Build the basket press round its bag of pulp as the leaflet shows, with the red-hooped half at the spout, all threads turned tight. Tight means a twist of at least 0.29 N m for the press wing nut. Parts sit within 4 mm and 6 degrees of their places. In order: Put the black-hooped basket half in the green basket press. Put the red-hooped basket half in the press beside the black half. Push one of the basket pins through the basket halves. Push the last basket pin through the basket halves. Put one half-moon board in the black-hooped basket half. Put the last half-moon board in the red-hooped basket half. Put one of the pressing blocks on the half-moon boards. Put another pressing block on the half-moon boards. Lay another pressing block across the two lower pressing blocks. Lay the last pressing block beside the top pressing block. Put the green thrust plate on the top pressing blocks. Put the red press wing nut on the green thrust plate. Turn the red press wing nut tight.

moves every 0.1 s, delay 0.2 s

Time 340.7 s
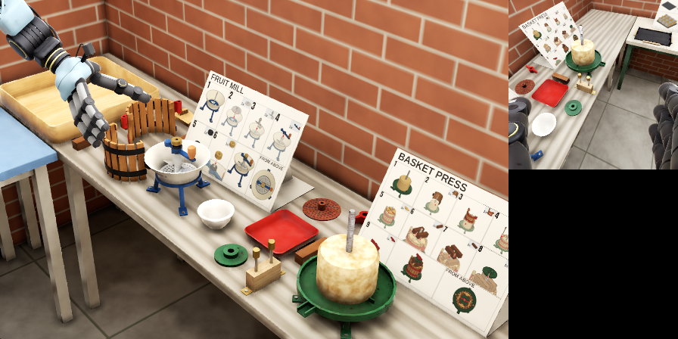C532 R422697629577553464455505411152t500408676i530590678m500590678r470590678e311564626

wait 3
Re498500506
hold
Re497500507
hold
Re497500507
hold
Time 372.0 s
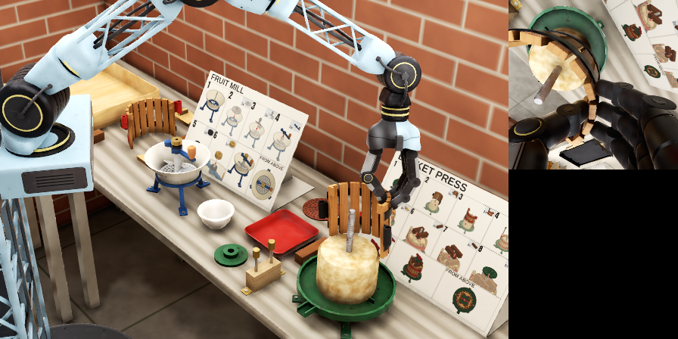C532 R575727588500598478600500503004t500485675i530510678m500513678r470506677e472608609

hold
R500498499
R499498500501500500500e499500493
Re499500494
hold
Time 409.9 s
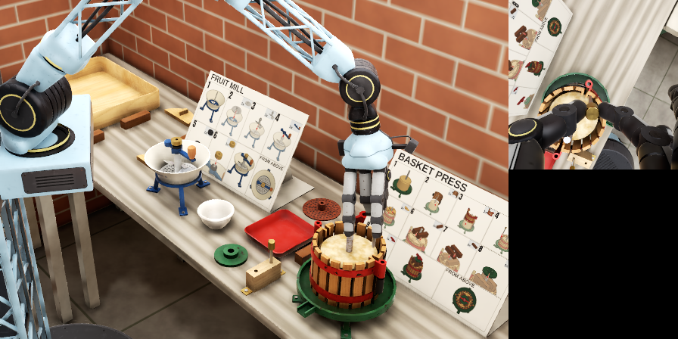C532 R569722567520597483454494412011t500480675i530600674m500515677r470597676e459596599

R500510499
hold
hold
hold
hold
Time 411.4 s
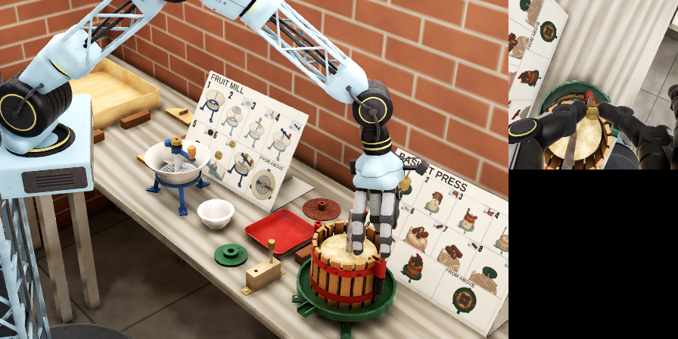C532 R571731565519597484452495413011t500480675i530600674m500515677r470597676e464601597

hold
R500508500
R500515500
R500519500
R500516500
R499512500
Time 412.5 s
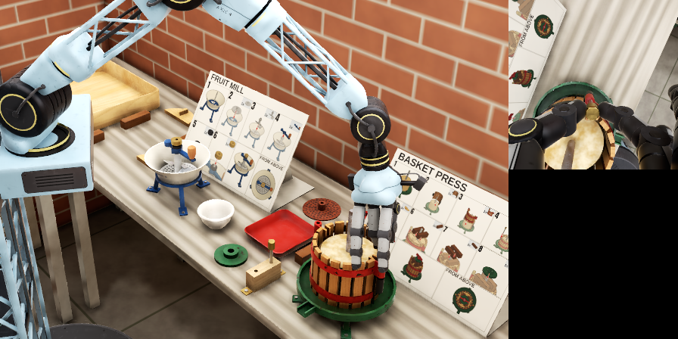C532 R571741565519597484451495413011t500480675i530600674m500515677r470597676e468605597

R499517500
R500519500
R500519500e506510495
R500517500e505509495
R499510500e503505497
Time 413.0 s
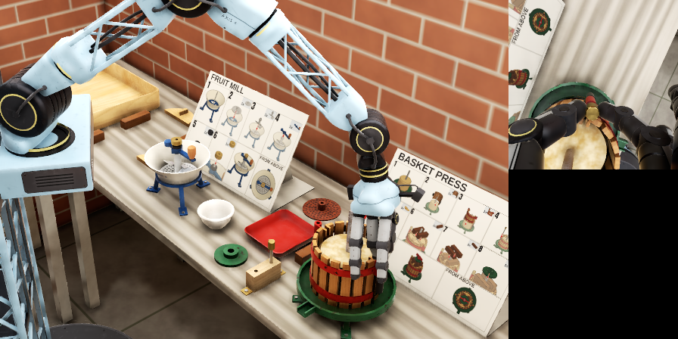C532 R571748565519597484452495413011t500480675i530600674m500515677r470597676e470608597

R500503500e501501500
Re501501500
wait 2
Rt500510497m500484494
R500500500t500500499m500499500
Rt500499500m500501500
R500500500
Rt500499500
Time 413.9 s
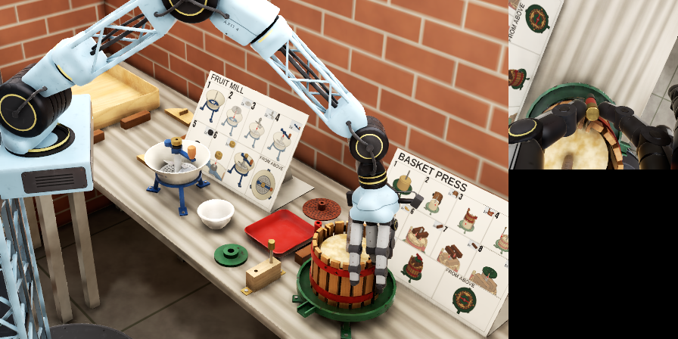C532 R571752565519597484452495413015t500479675i530600674m500517678r470597676e471611596

R500499500m500500499
Rt500495500i500502499m500504500r500502499
Rt500492500i500513492m500509500r500514492
Ri500515491m500509500r500520487
Rt500496500i500514491m500506500r500520487
R500498500t500498501i500511492r500514490
R500490500t500497501i500508494m500504501r500509492
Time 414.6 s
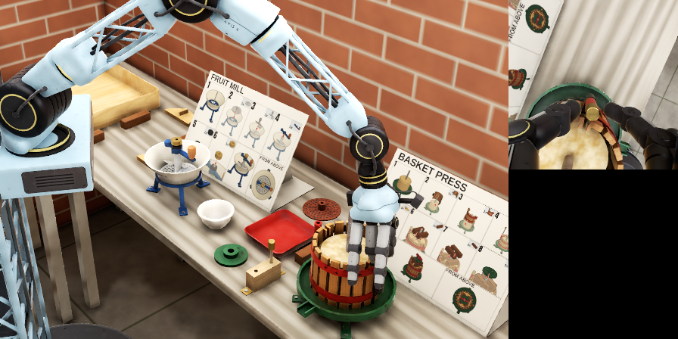C532 R571751565519597484452495413031t500471675i530614666m500526678r470614665e471611596

R499480501r500505495
R494469504500499499500i500505495m500503500r500503497
R487464508500498499500i500504496r500505496
R479459514499497498500
R473458519499496497500
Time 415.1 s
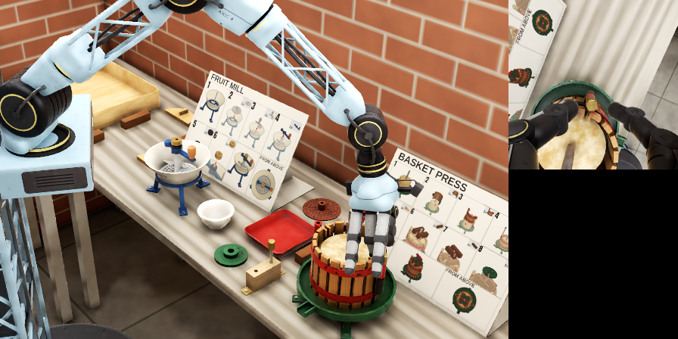C532 R569741567521597484453495412037t500469676i530622659m500529678r470620661e466603598

R466463524499496496500i500501499
R461470526499496496500
R456484529499496497500e462468515
R455497531499495498500
R454510530500495500500
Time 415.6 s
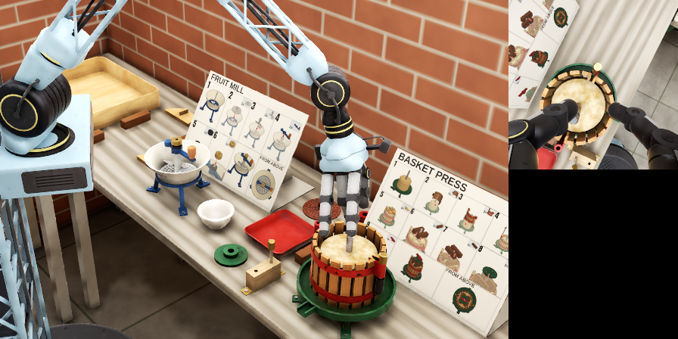C532 R552724579529594483458496409037t500469676i530624657m500529678r470625657e446584606

R456518529500496501500
R458524528500496502500
R459529527500496503500
R461532526500496504500
R463535524500497504500
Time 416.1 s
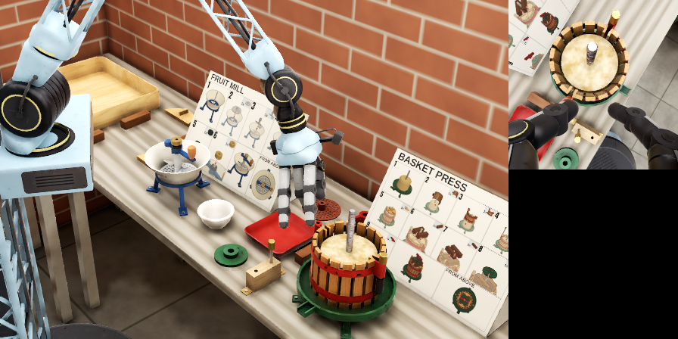C532 R530734593529594485466496406037t500469676i530624657m500529678r470625657e439578615

R466536523500497504500
R468537521501497504500
R473534518501497503500
R480530513500497502500
R488524508
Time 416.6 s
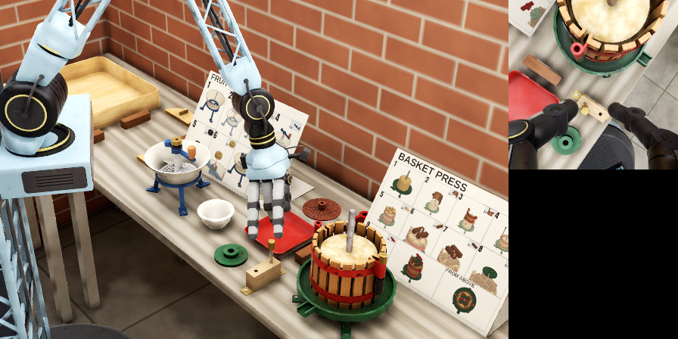C532 R514752604524596487471495404037t500469676i530624657m500529678r470625657e445582624

R494518504500499501500
R498510500
hold
hold
hold
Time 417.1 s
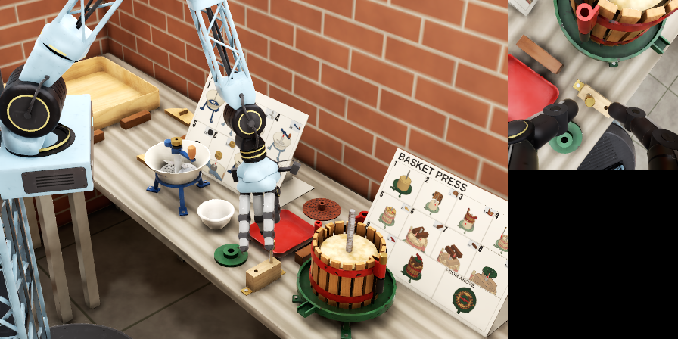C532 R510759607523596488473494404037t500469676i530624657m500529678r470625657e451586627

hold
R500509501
R500519501
R500528501
R501529501
R500525501
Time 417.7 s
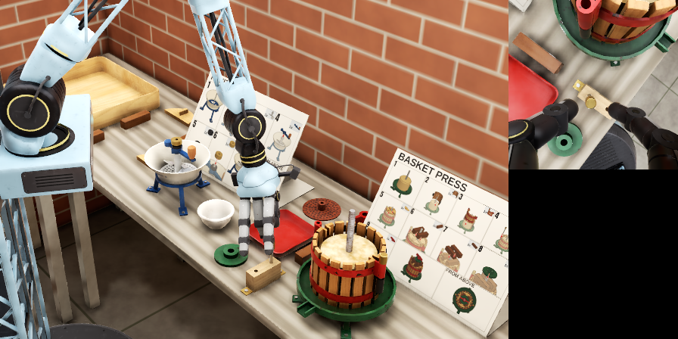C532 R511766607523597488473494404037t500469676i530624657m500529678r470625657e456591629

R500519501
R500510500
hold
hold
hold
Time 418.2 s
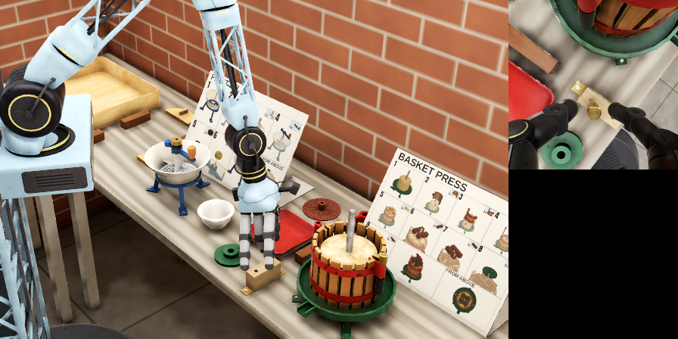C532 R511774607523596488473494404037t500469676i530624657m500529678r470625657e463597632

Rt500504500m500497500
Rt500505500m500496500
Rt500505500m500496500
Rt500505500m500496500
Rt500505500m500496500
Rt500505500m500496500
Rt500505500m500496500
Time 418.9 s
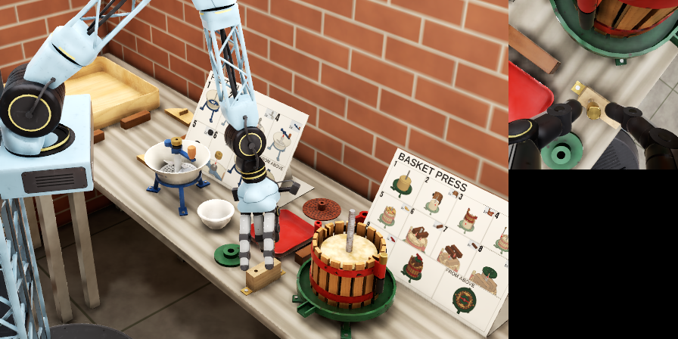C532 R511774607523596488473494404026t500475676i530624657m500524678r470625657e463597632

Rt500505500m500496500
Rt500505500m500496500
Rt500505500m500496500
Rt500502500m500499500
Rt500507497i500497502m500489496r500498502
Rt500514494i500494505m500477490r500495505
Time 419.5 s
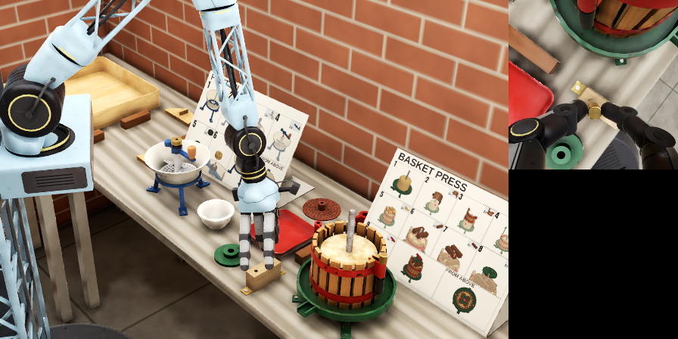C532 R511774607523596488473494404015t500481676i530624657m500520678r470625657e463597632

Rt500520490i500492506m500469484r500493506
Rt500519491i500492506m500470485r500492507
Rt500520491i500492506m500470486r500492506
Ri500492505r500492506
Ri500492505r500492506
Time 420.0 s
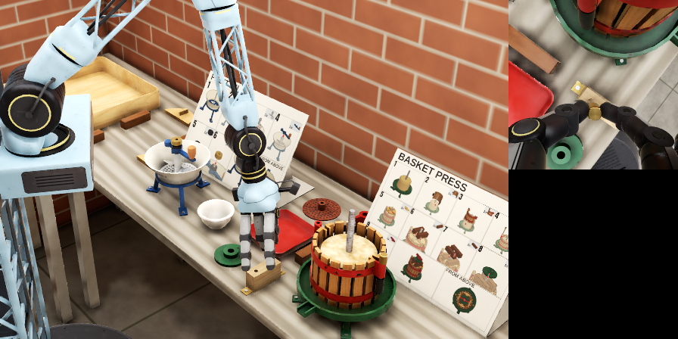C532 R511774607523596488473494404011t500483675i530615664m500517677r470616664e463597632

Ri500492505r500492505
R500498500
R500489500i500494504r500497502
R499479500i500494504r500495502
R499469500i500494504r500495503
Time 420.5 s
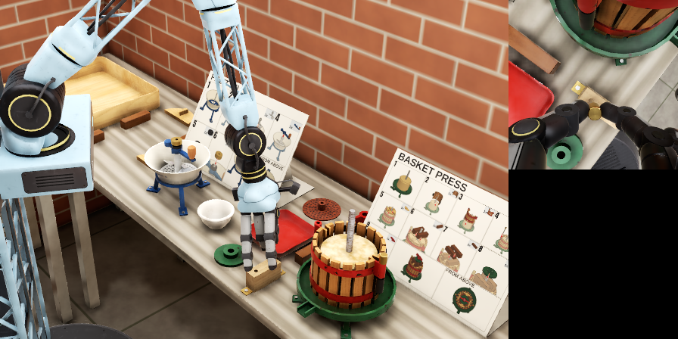C532 R511772607523596488473494404011t500483675i530605671m500518677r470606671e462596632

R501463500i500493504r500497502
R508456499500499500500i500493503r500496502e466471481
R515451497500498500500i500495502r500498501e464472474
R522448495500497500500r500499500e465475469
R527448495500497501500r500499500e469480470
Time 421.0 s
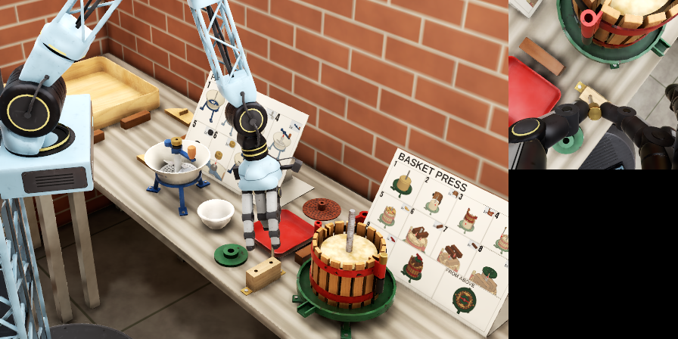C532 R513753607524596488474494404011t500483675i530595676m500517677r470600675e447583625

R532448495500497501500e474485474
R535451495500496500500r500497501e481490478
R537459495501496500500r500496501e490496482
R537467494501496500500e499501486
R532481495501497500500e506505490
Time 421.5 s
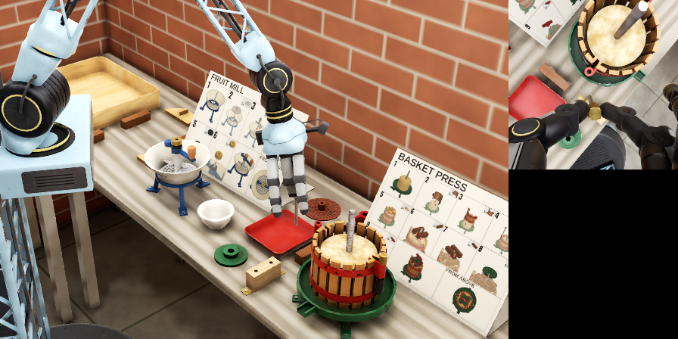C532 R529728604524596489480493402011t500483675i530595676m500517677r470597675e435576613

R525492496500497500500e509506492
R514503498
R506509499
R501509500
hold
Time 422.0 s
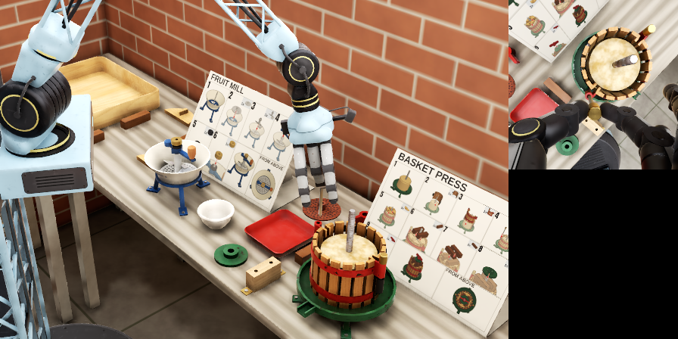C532 R539725602524597490484494401011t500483675i530595676m500517677r470595676e439579610

hold
R499499500
hold
R499501501
R499503501499500500500
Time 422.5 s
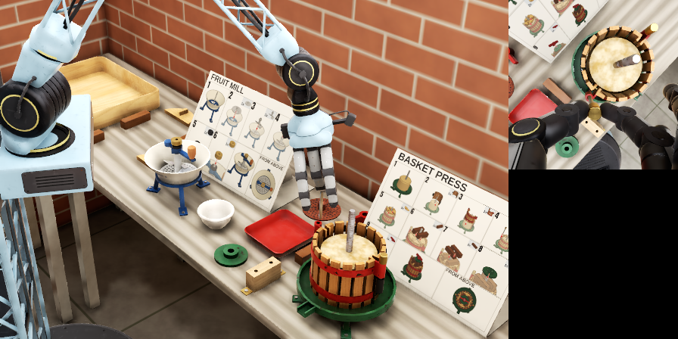C532 R539726603524597490484494401011t500483675i530595676m500517677r470595676e439579610

R499506502
R499507502
R498507501499500501500
R499506500
R500505501
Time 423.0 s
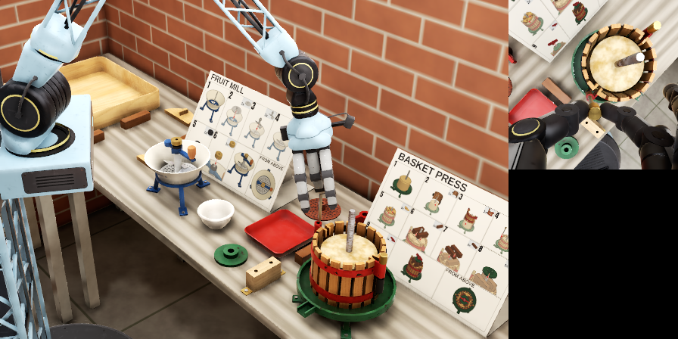C532 R539729603524596489484493402011t500483675i530595676m500517677r470595676e441580612

R500505500
R499504500
hold
hold
R500499500
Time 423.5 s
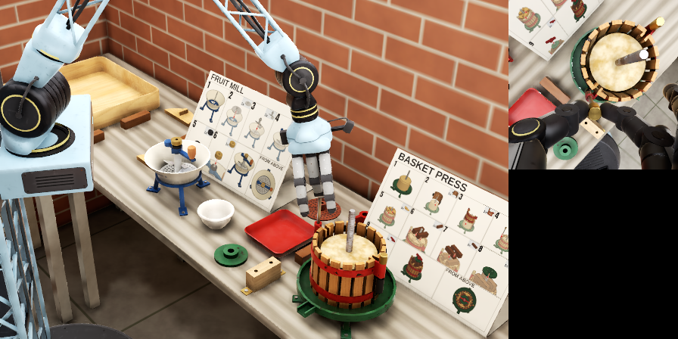C532 R539731603523597488484492402011t500483675i530595676m500517677r470595676e443581612

hold
R500501500
R500508500
R500515500
R500518500
R500516500
R499512500
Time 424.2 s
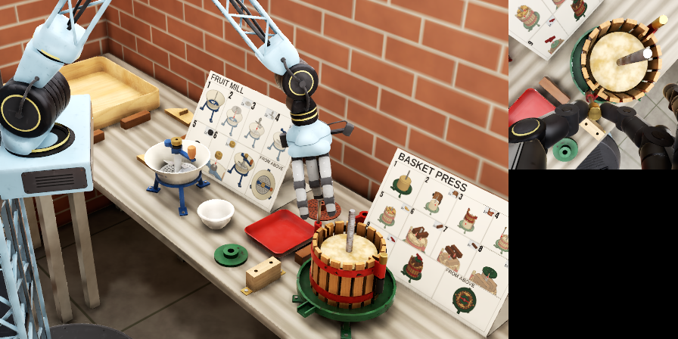C532 R539735603523597488484492402011t500483675i530595676m500517677r470595676e446583613

R499509500
R500508500
R500509500
R500511500
R500512500
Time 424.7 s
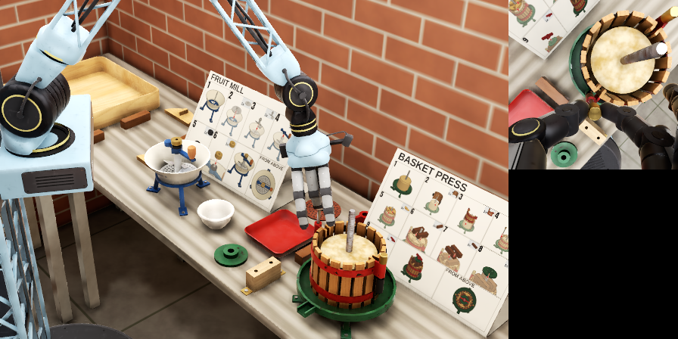C532 R539741603523597488484492402011t500483675i530595676m500517677r470595676e449585613

R500515500
R500519500
R499520500
R500517500
R500510500
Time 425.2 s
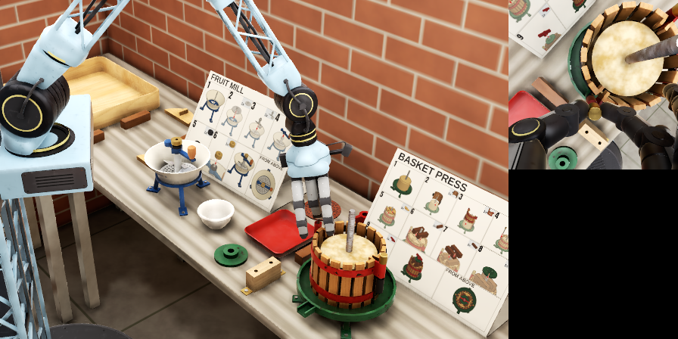C532 R539748603523597488484492402011t500483675i530595676m500517677r470595676e453588614

hold
hold
R500501500t500514494m500477490
R500500500t500505498m500492497e499499495
Rt500499500m500500501
R500499499m500501500
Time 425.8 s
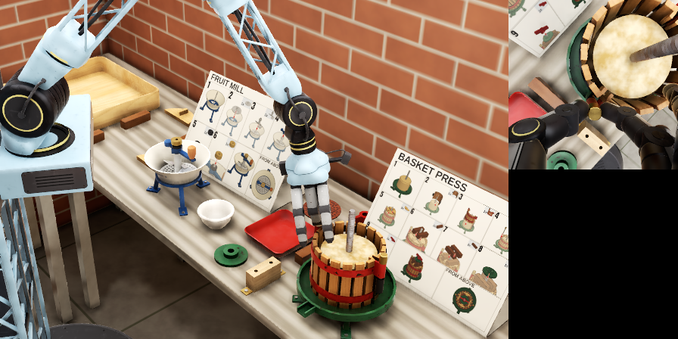C532 R539752603523597488484492402011t500483675i530595676m500518677r470595676e456590615

Rt500499500
Rm500500499
Rt500497500i500502499m500502500r500502499
Rt500491500i500511494m500506500r500511495
Rt500489500i500520489m500508500r500516491
Rt500493500i500520488m500505500r500520488
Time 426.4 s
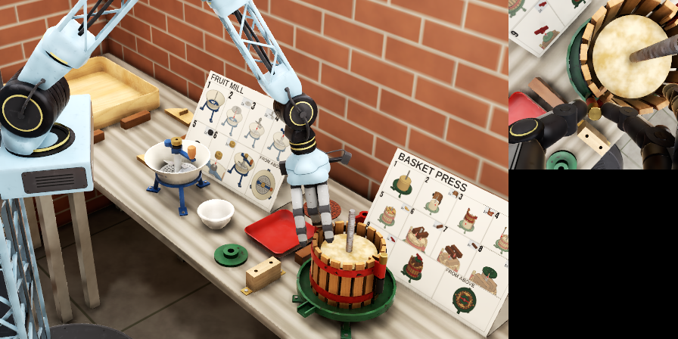C532 R539751603523597488484492402017t500480675i530595676m500521678r470596675e456590614

Ri500515490m500501500r500518487
R500496500t500499500i500512491m500500501r500514490
R500487500i500509493
R499478503r500505497
R495475509500499499500
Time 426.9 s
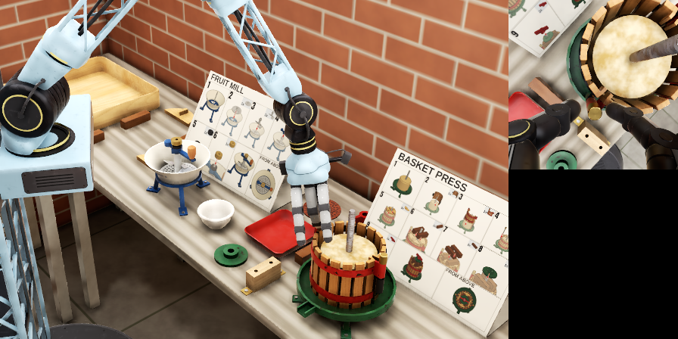C532 R539750603523597488484492402031t500472676i530620661m500526678r470621660e454589614

R491477518500497498500r500501499
R486479529501495498500i500501499
R482481539501494497500r500502498
R479483546501494496500r500504497
R476486552501494495500
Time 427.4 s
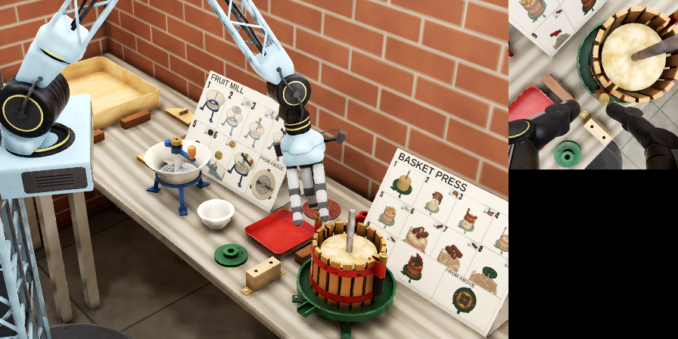C532 R535739612527596490489493401032t500471676i530624657m500527679r470622660e444581619

R475488553501495495500r500502498e474485529
R476491550501495495500e476488526
R479493545501495496500
R482495540501495497500
R483496537501496497500
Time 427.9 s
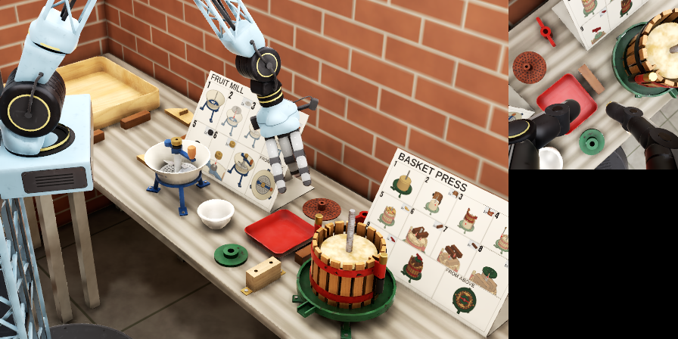C532 R523733637536593494498495400032t500471676i530624657m500527679r470625657e431574633

R484497534501496497500
R485497533502497497500
R485497532502497497500
R486497531501497497500
R486497531501497498500
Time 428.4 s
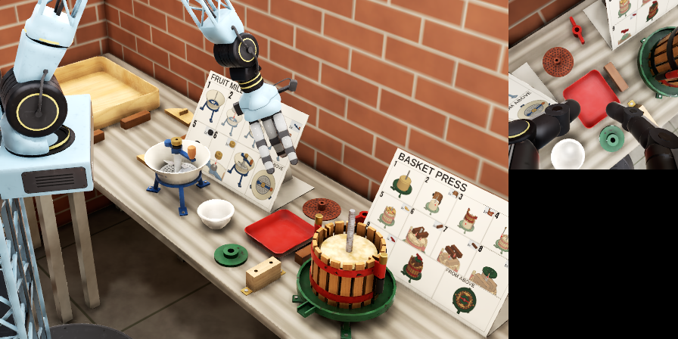C532 R516731653540591498504497400032t500471676i530624657m500527679r470625657e424572643

R486498530501497498500
R486498530501497498500
R485498533502496497500
R484497533502496497500
R484498533502496498500
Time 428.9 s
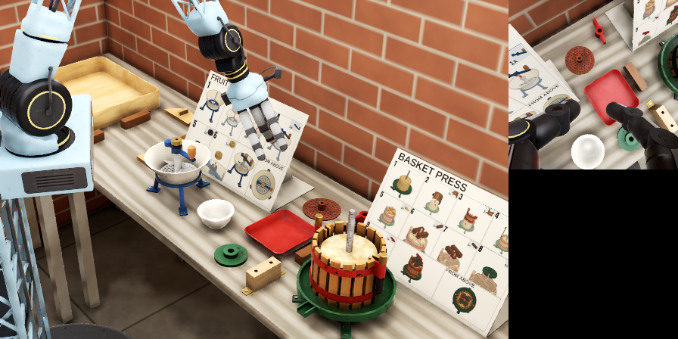C532 R509729671545589503509499400032t500471676i530624657m500527679r470625657e414571657

R484497535501496498500
R484498537501496498500
R481497542502496498500
R479497545502496498500
R478497548502495498500
